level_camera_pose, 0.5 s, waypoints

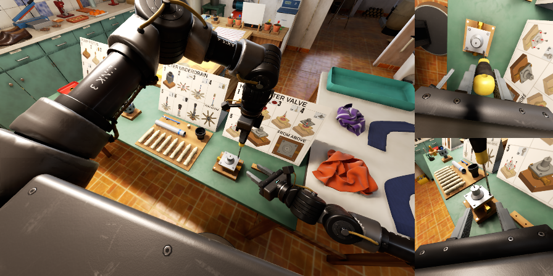R 189 574 282, -50 43 75, 83 0 55, 46. L 142 475 383, 1 100 -1, 47 0 88, 33. Base. Camera 706, 0 79 62, 100 0 0
R547643320450543575583500555046 L535619346501600499547500588033 B500500500

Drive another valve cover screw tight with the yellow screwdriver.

R547643321 L536619346500600500600500492000
